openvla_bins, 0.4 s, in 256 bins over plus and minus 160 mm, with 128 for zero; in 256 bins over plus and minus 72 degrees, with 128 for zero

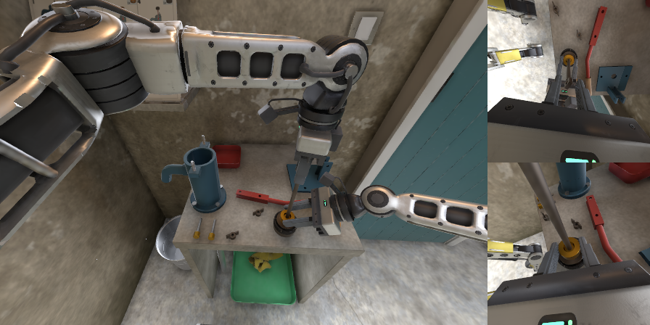R 126 148 481, -79 31 54, 25 -64 73, 39. L 122 22 373, 0 75 66, 30 -63 72, 28. Base. Head 3 41. Camera 494, 0 -75 -66

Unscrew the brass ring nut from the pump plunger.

128 128 128 128 128 128 68 128 128 128 128 67 75 64 128 128 128 128 128
